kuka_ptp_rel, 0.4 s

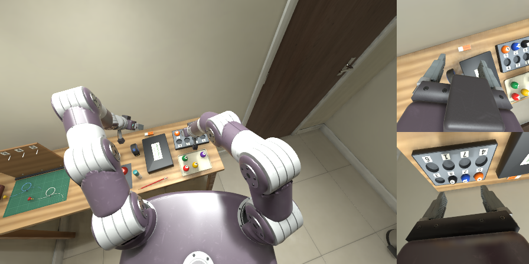R joints -27 33 65 49 73 -4 -66, 546 38 150, 52 18 -84, -32 95 1, 80. L joints 26 54 8 92 -89 -19 55, 566 358 188, 51 -11 -85, -20 -98 0, 80. Torso joints 851. Base. Camera 15 0 916, 57 -1 -82, -2 -100 0

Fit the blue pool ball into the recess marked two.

END
